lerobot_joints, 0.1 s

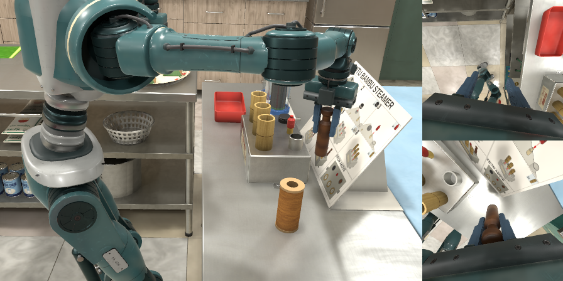R joints 99 50 -106 88 -84 82 2, 512 -299 216, -1 -1 -100, 57 -82 1, 29. L joints 125 87 -120 135 -86 92 -83, 303 330 256, 0 0 -100, 76 -65 0, 61. Torso joints 447. Base. Camera -168 -1010 676, 41 78 -47, 89 -45 3
{"right_j1.pos": 98.5, "right_j2.pos": 50.3, "right_j3.pos": -105.6, "right_j4.pos": 87.6, "right_j5.pos": -84.5, "right_j6.pos": 81.9, "right_j7.pos": 1.7, "right_grip.pos": 26, "left_j1.pos": 124.7, "left_j2.pos": 86.7, "left_j3.pos": -120.3, "left_j4.pos": 134.6, "left_j5.pos": -85.8, "left_j6.pos": 91.7, "left_j7.pos": -83.3, "left_grip.pos": 56, "t1.pos": 446.6, "forward.pos": 0.0, "left.pos": 0.0, "turn_left.pos": 0.0}

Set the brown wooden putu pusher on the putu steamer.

{"right_j1.pos": 97.9, "right_j2.pos": 42.6, "right_j3.pos": -104.8, "right_j4.pos": 86.9, "right_j5.pos": -84.1, "right_j6.pos": 81.3, "right_j7.pos": 8.6, "right_grip.pos": 15, "left_j1.pos": 124.7, "left_j2.pos": 86.8, "left_j3.pos": -120.3, "left_j4.pos": 134.6, "left_j5.pos": -85.8, "left_j6.pos": 91.6, "left_j7.pos": -83.3, "left_grip.pos": 56, "t1.pos": 447.1, "forward.pos": -0.1, "left.pos": -0.1, "turn_left.pos": 0.0}
